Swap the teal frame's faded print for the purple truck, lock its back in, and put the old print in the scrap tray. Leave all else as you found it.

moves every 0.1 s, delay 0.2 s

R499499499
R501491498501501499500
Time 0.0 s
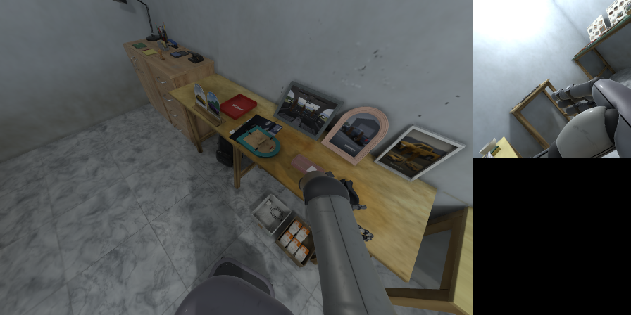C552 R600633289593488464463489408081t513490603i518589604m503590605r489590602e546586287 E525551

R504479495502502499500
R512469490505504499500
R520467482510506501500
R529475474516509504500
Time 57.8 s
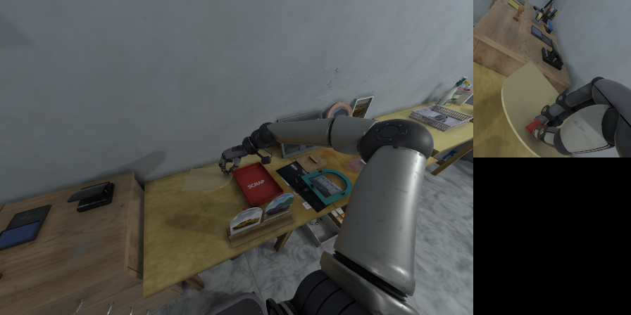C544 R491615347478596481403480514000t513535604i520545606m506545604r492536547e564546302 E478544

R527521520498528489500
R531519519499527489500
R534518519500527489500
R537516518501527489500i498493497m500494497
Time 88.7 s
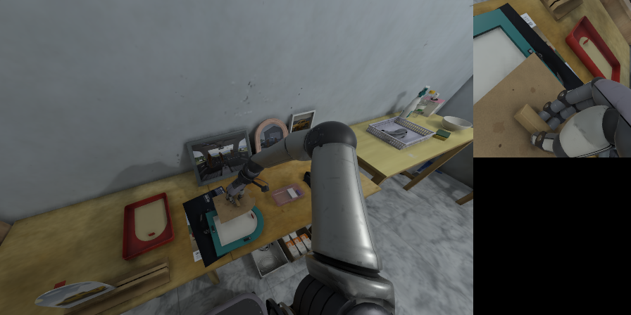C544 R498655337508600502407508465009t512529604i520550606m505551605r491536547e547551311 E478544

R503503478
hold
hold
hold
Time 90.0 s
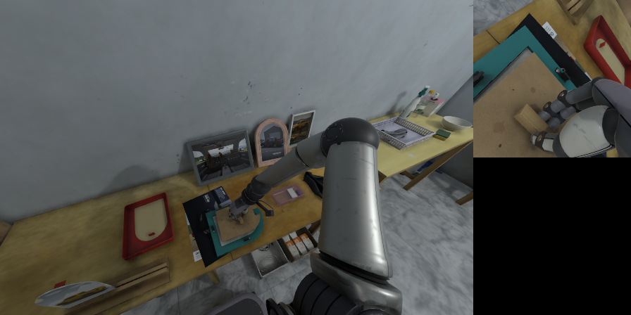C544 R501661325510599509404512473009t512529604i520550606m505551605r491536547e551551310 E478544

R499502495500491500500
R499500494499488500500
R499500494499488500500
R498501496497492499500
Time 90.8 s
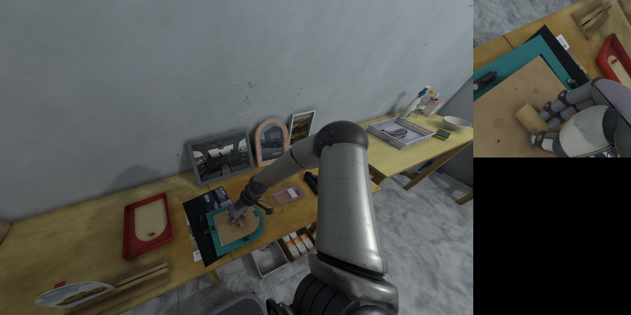C544 R500663324510599505409511459009t513529605i519550606m505550605r491536547e548554312 E478544

R494502499497504501500
R493501498499506502500
R494501498500505503500
R496503498499504505500
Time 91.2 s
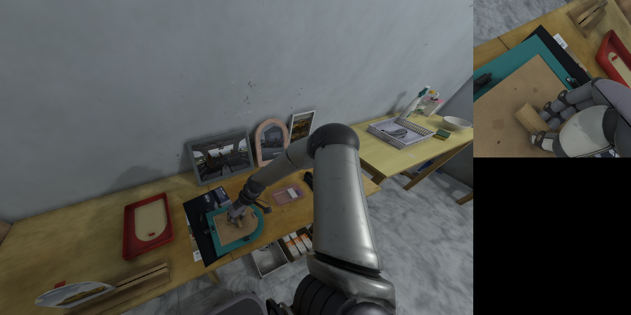C544 R499665324510600500408509462009t512529605i519550606m505550605r491536547e547556313 E478544

R498504499499502508500
R501505500499501510500
R503506500499500510500
R503504499499500507500
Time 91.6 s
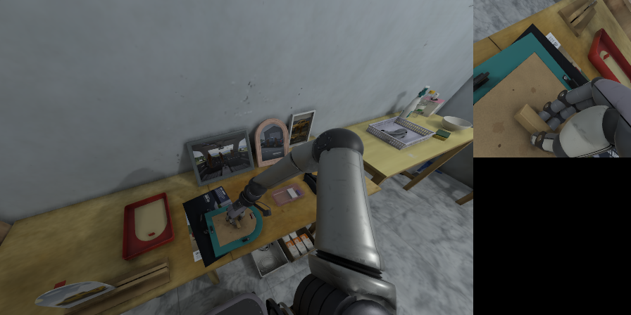C544 R498666323502600499406501466009t512529605i519550606m505550605r491536547e553561313 E478544

R502502498499500504500
R500501498499500501500
R500502499498500500500
hold
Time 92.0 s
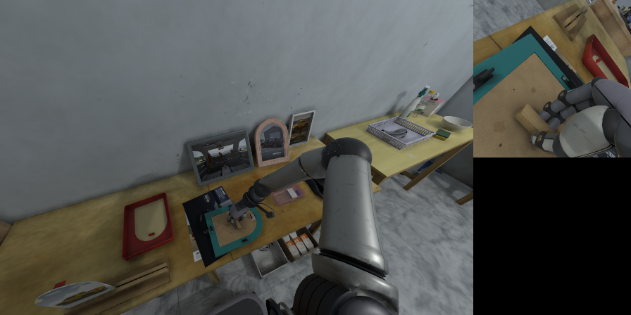C544 R498667323495600498406495466009t512529604i519550606m505550605r491536547e558564313 E478544

hold
hold
R499499500
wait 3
R500500499t501515495i499491497m500494498
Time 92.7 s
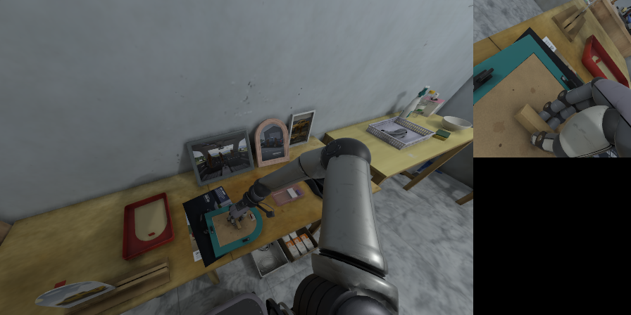C544 R498667323496600496406494466010t512529604i520550606m505551605r491536547e557565313 E478544

Rt500506498i500496499m500497499
Rt500499500i500501500m500501500
Rt500498500i499502500m500502500
Rt500497500i499503500m500503500
Rt500496500i500504500m500504500
Rm500502500
hold
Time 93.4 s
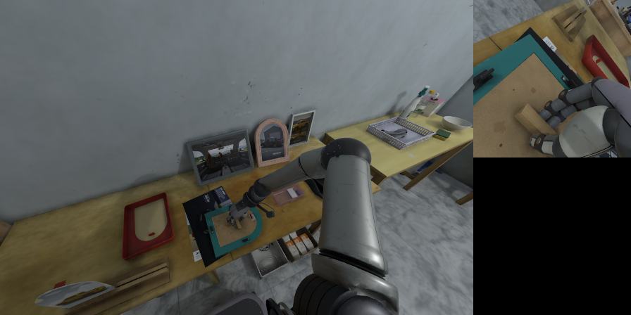C544 R498667323495600496406494466016t511526604i519554606m505554605r491536547e557565313 E478544

Rm500499500
R499499500t501498500
R499497499
R499492499
R499487499t501502500i500497499m500499500r501498508
R501483496500495500500t501504499r501498509
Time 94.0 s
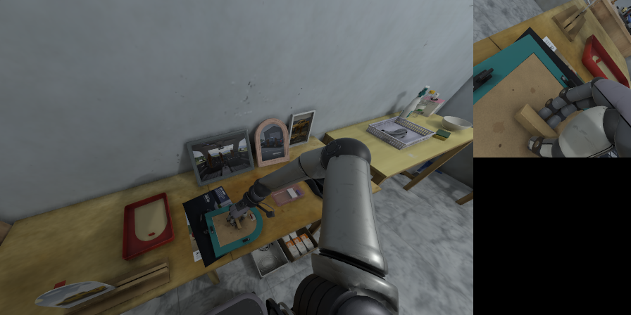C544 R498667323495600496406494466020t512522604i520556606m505554605r491536547e557564313 E478544

R503482491500488500500t500502500i500498500
R504484485500478499500t500504499i500498499m500498499
R505488483501471499500t501509498i500496499m500495498r500500499
R505492483501465500500t500501500i500499500m501500500r499500500
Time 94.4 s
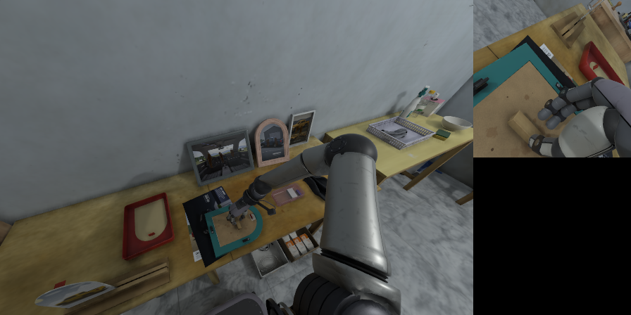C544 R499661322496600496409494458016t513525604i520553605m505553605r492534555e557559311 E478544

R505495484501462500500t500504499i500498500m500498500r500500499
R505498485501461500500t499496501i500502501m500502501r500500501
R505499484502461499500
R505500485502461500500
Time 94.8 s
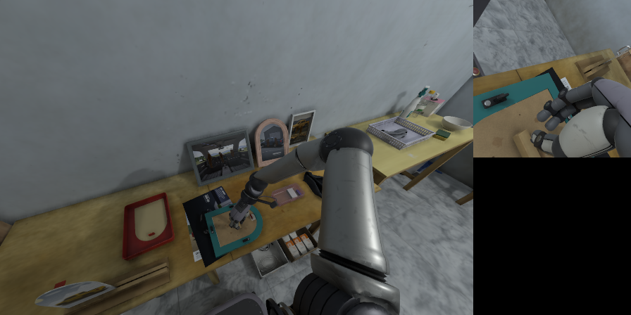C544 R501659316498600496434495425008t513530603i520550605m505551604r492534555e551557313 E478544

R505500485502460500500t500498501e471495504
R505501486501460500500
R504502486501461499500
R504503486501462499500
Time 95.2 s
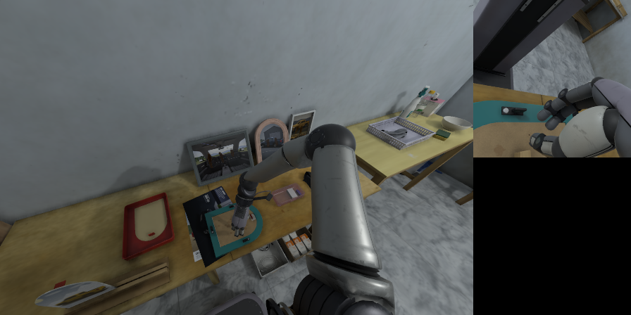C544 R503659311499600498476498403014t512526604i520552605m505552605r492534556e542556314 E478544

R504503487502464500500
R504503489501470500500
R502503492501477500500
R501502494501486500500
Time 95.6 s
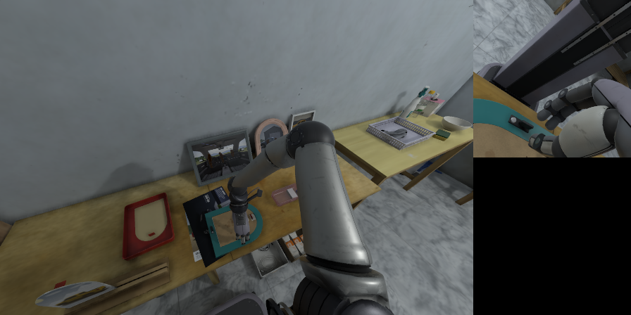C544 R505660307500600499521499402014t512526605i520552605m505552605r492534556e533555314 E478544

hold
hold
hold
R501504500
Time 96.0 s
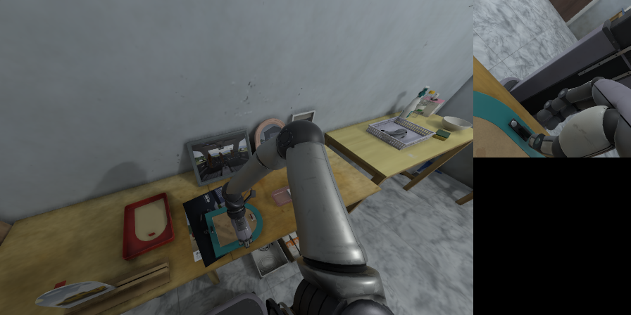C544 R506661305500600500537500407014t512526605i520552605m505552605r492534556e530554314 E478544

R502509500
R502512500
R502511500
R501509499
